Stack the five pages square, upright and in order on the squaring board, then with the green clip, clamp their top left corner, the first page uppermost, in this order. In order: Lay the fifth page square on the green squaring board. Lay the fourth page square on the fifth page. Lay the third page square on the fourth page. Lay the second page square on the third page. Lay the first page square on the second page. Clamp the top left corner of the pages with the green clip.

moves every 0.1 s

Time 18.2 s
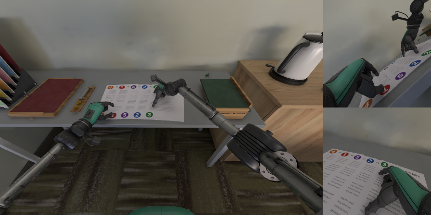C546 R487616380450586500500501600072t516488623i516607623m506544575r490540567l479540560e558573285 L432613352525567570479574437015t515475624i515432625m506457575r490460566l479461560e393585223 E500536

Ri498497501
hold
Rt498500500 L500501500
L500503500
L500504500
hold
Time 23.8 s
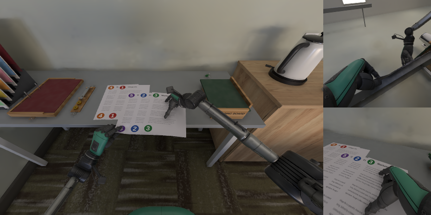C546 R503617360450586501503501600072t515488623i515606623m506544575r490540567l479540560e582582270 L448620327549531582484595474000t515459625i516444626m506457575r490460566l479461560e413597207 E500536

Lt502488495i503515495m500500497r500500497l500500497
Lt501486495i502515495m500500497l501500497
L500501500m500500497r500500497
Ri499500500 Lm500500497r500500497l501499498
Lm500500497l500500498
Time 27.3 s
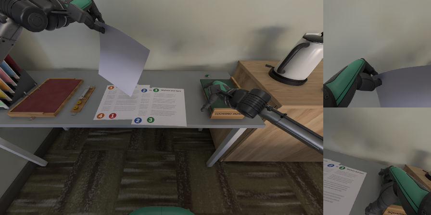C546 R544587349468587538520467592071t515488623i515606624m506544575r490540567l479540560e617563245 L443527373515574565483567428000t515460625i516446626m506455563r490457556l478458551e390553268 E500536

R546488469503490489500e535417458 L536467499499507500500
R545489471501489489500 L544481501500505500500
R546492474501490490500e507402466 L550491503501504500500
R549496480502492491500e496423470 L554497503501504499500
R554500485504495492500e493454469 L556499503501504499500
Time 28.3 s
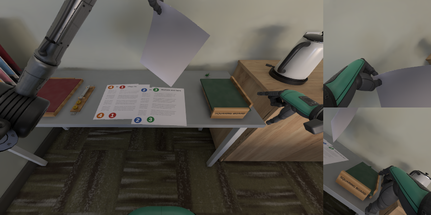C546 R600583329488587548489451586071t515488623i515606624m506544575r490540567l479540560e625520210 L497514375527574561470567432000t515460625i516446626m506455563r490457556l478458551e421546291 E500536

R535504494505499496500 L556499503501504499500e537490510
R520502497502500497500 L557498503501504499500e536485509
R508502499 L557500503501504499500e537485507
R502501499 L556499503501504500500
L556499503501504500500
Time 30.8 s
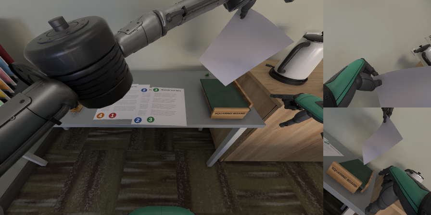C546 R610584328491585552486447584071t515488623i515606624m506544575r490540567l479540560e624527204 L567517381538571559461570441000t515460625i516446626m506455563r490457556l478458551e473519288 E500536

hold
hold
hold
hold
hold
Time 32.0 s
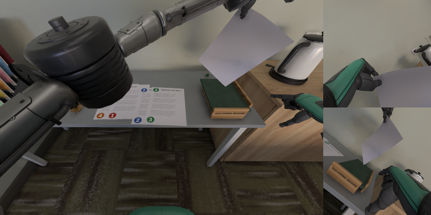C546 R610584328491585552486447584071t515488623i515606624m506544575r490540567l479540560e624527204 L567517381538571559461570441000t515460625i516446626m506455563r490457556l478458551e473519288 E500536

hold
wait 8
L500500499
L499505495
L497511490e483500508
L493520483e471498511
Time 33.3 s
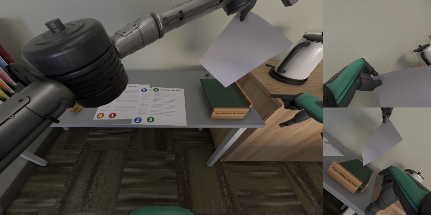C546 R610584328491585552486447584071t515488623i515606624m506544575r490540567l479540560e624527205 L566519380538571559461570441000t515460625i516446626m506455563r490457556l478458551e470520290 E500536

L490527475500499499500e465500512
L487531466500497499500e462508511
L485530460500495500500e467512509
L483528457500494500500e471517507
L483527456500494500500e477519505
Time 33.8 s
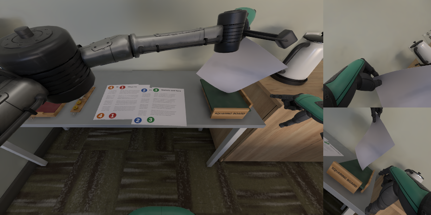C546 R610584328491585552486447584071t515488623i515606624m506544575r490540567l479540560e625527205 L560534363535570562466571439000t515460625i516446626m506455563r490457556l478458551e453524295 E500536

L483527456500494500500e482518504
L483528458500494500500e486514502
L485530464501494500500e491515501
L488530472502494499500e496515500
L493537489504495498500e501520500
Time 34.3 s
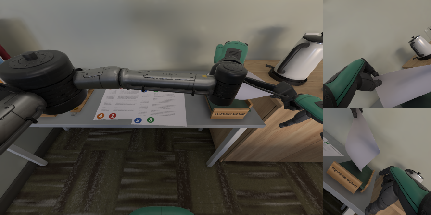C546 R610584328491585552486447584071t515488623i515606624m506544575r490540567l479540560e625527205 L552549343529568567473573437000t515460625i516446626m506455563r490457556l478458551e446533296 E500536

L498540507506496498500e506523499
R500500500 L502543519508497497500e510526498
L503543523508497497500e512526496
R499500500 L503543522509497496500
R497499503 L503541521510497496500e514539490
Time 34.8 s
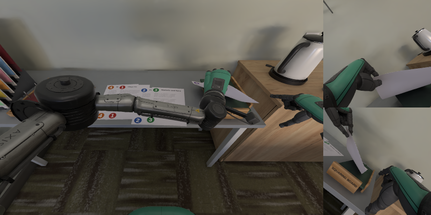C546 R610584328492585552486447584071t515488623i515606624m506544575r490540567l479540560e624527204 L552570352528557577481582446000t515460625i516446626m506455563r490457556l478458551e450545294 E500536

R491500513 L504542517511498495500e514548485
R484500525 L504542513512499495500e516549481
R476500537 L504540510512499495500e519544478
R471501542 L505538506511499496500e523538475
R472502539 L505533504509497497500e527530474
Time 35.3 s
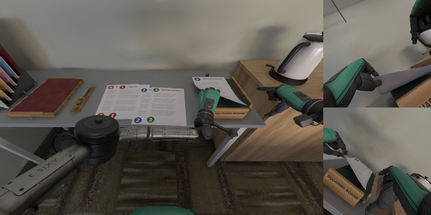C546 R601584341491585552486447584071t515488623i515606624m506544575r490540567l479540560e627526220 L554591358530539587488592463000t515460625i516446626m506455563r490457556l478458551e460568284 E500536

R479501530 L505527501507496498500e530522475
R488499518 L504520500505496498500e526514480
R495498508 L503513500503497499500e519508485
R499498502 L501506500
L500501500500499500500
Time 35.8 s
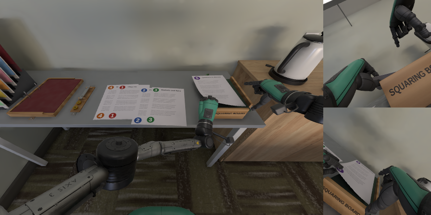C546 R594585350491585552486447584071t515488623i515606624m506544575r490540567l479540560e627531228 L556600359526531591492595470000t515460625i516446626m506455563r490457556l478458551e471575275 E500536

hold
hold
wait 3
R499499499
L500499499
R499500500
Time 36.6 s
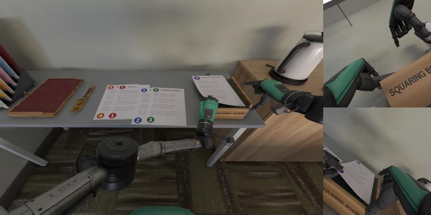C546 R594585350492585552486447584071t515488623i515606624m506544575r490540567l479540560e627531228 L556600359525531592492595470000t515460625i516446626m506455563r490457556l478458551e471575275 E500536

hold
R500500500
hold
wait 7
R496501512 L499499500t501490497i501510497m500500501r500500501
R491504525 Lt501499498i500502499m500501505r500500503l501502502
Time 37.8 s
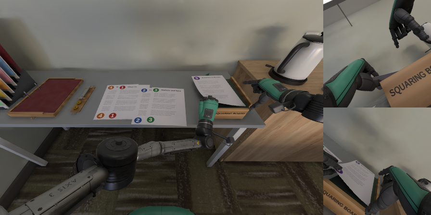C546 R593585353491585552486447584071t515488623i515606624m506544575r490540567l479540560e627532230 L556600359526531592492595470000t515461625i516446626m506455564r490458557l478458551e471575276 E500536

R486507539 L500499501t501508499i499490500m500502508r500502508l500501504e499504497
R484507548 L500499501t500509499i498487500m500500506r500501506l500502505e499506496
R482507551500500500500 L500499500t500509500i499487499m500500506r500501503e499505497
R482508548 L499498499i500495499m500500502r500500502l500500502e498504498
R487513534 L498498494m500500502r500500502l500500502e494506498
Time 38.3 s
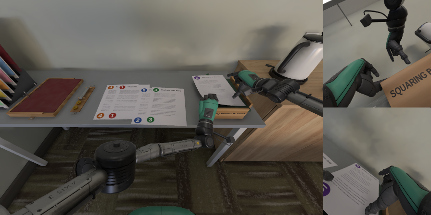C546 R585590376491585552486448584071t515488623i515606624m506544575r490540567l479540560e620550249 L556600358525531592492595470010t515471624i515435625m506456573r490459564l478460557e470577274 E500536

R493517519 L496498487m500500502r500500502e488509498
R498514508501500500500 L493498478l501500502
R500507502 L489497472r500501501
R501502500 L482498471
L474497475
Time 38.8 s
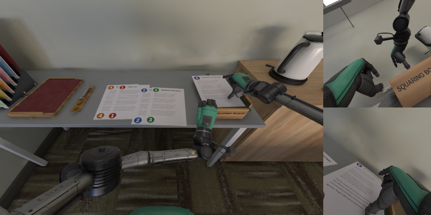C546 R584595379491585552486447584071t515488623i515606624m506544575r490540567l479540560e617554254 L550599346526532591491595470011t515472624i516435625m506457575r490460566l479460559e459583273 E500536

L462498482
L453498488
L454498493e454500501
L464498495e464498501
L480498497e481498500
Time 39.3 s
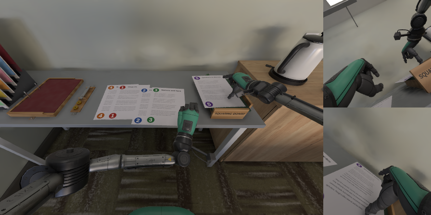C546 R584595379491585552486447584071t515488623i515606624m506544575r490540567l479540560e617554254 L531598341526532591491595470011t515472624i516435625m506457575r490460566l479460559e437585273 E500536

Le494500500
hold
L500501500
hold
hold
hold
L500500500
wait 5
R500501500
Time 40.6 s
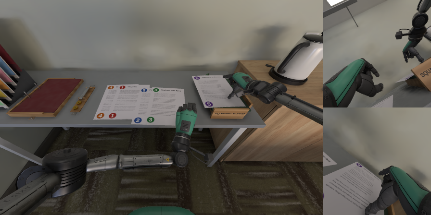C546 R584595379491585552486447584071t515488623i515606624m506544575r490540567l479540560e617554254 L530598341526531591491595470011t515472624i516435625m506457575r490460566l479460559e435585273 E500536

R500503500
R499505499
R499505499
R500506500
R500507500
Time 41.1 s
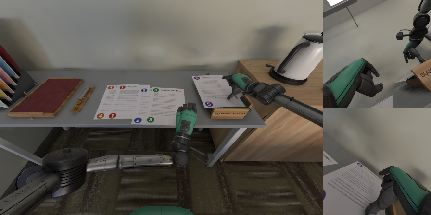C546 R584596380491585553486447583071t514488623i515605624m506544575r490540567l479540560e617555255 L530598341526531591491595470011t515472624i516435625m506457575r490460566l479460559e435585273 E500536

R500500500t501499500
hold
hold
hold
hold
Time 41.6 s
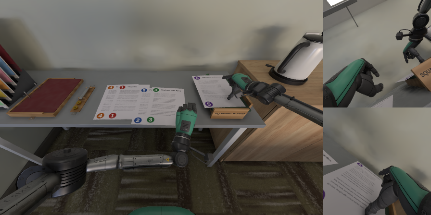C546 R584596379491585552486447584072t515488623i515605624m506544575r490540567l479540560e617555254 L530598340526531591491595470011t515472624i516435625m506457575r490460566l479460559e435585273 E500536

hold
R503500497
R505501494
R508501490
R510501489
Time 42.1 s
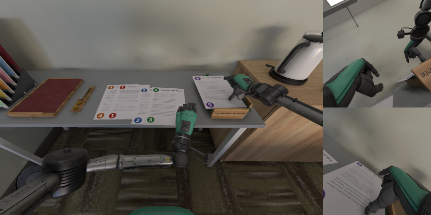C546 R585596378491585552486447584071t516489623i515606624m506544575r490540567l479540560e618554252 L530598341526531591491595470011t515472624i516435625m506457575r490460566l479460559e435585273 E500536

R512501493
R512501497
R509501497t499498499
R506501495
R503501491t496497498
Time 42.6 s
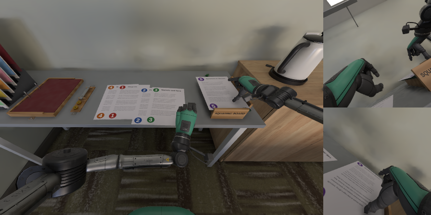C546 R590596374491585552486447584070t518490623i515605624m506544575r490540567l479540560e620552249 L530598341526531591492595470011t515472624i516435625m506457575r490460566l479460559e435585273 E500536

R502500490
R503500493500500499500t496496498
R506500497t496496498
R505498499t498498499
R505495500t498500500
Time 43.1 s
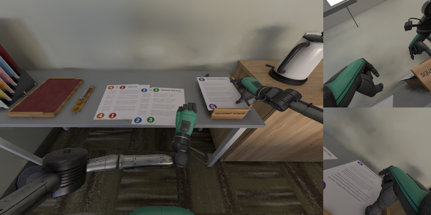C546 R592596372492585552486447584071t515489622i515605624m506544575r490540567l479540560e621550247 L530598341526531591491595470011t515472624i516435625m506457575r490460566l479460559e435585273 E500536

R502490501t500501501
R500488501t501500501
R499491500
hold
hold
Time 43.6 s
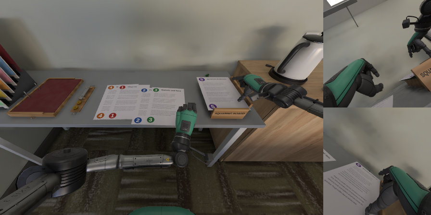C546 R592592372491585552486447584071t515488623i515605624m506544575r490540567l479540560e622548247 L530598341526531591491595470011t515472624i516435625m506457575r490460566l479460559e435585273 E500536

hold
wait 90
R499490500 L495499499496500502500t500503500i500497500
R495481500 L489500498492500505500
R480480500499498502500 L482500497488500507500i499497500
R464487500498497503500 L478500497485500508500
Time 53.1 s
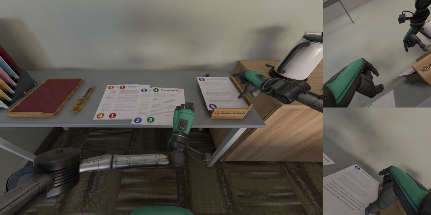C546 R591588372491585552486447584071t515488623i515605624m506544575r490540567l479540560e622547247 L527598340524539589487592463014t515474624i516433625m506456575r490460566l479460559e429584272 E500536

R452494501498496504500 L475500497483500509500
R447498502498496504500 L475501497483502509500e470487501
R444500502498495504500 L474501497483503508500e469483502
R444500502498495504500e487512520 L473501497483503507500e469481500
R445500501498495504500e486512521 L471501496482504506500e467479498
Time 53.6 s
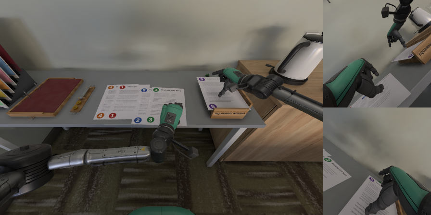C546 R565585372482586548483449585071t515488623i515605624m506544575r490540567l479540560e617553255 L514600337518567572474574438015t515474624i515432625m506456575r490460566l479460559e413577272 E500536

R445500501497496504500e484513522 L469502495482506504500e465476496
R444501501497496504500 L466503496482507503500e462474493
R444500502498495504500 L463504496482507502500e461471489
R445501501498495504500 L460505495483508499500e459468483
R446501501497496504500 L456505494484509497500
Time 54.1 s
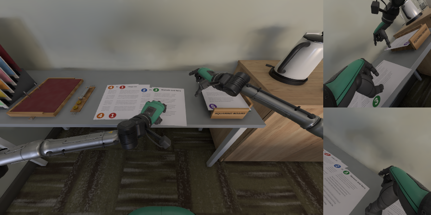C546 R534586372471586541479452585071t515488623i515605624m506544575r490540567l479540560e607560266 L495602334522588543462548421015t515474624i515432625m506456575r490460566l479460559e394564267 E500536

R446505501494499505500 L450507493486510494500
R446509502491501505500 L446507492489509491500
R446512502490502505500 L444508491493508488500
R448512502490502505500e463508522 L446508491497506487500
R461509501492502504500 L459507493500503490500
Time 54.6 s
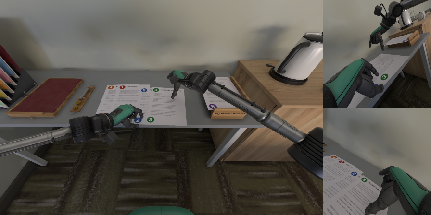C546 R509590373464588530483462591071t515488623i515605624m506544575r490540567l479540560e589566278 L471605329539588525458542419015t515474624i515432625m506456575r490460566l479460559e376549246 E500536

R476505500495502502500 L474504495502501493500
R484504500496501501500 L483503496503500495500
R485504501497501501500 L484502496503500496500
R484504501497501502500 L483503496503500496500
R484504500497501502500 L483503497503500496500
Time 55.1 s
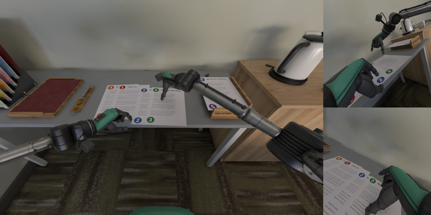C546 R495594373461590522487471595071t515488623i515605624m506544575r490540567l479540560e580568282 L458607326550582529462550423015t515474624i515432625m506456575r490460566l479460559e373551235 E500536

R483504500496501502500 L483504496503499496500
R481504501496501501500 L481503496505498496500
R479505501496501502500 L478504496506498496500
R478505500496501502500 L477504496507498496500
R478505500495501502500 L479503496507497496500
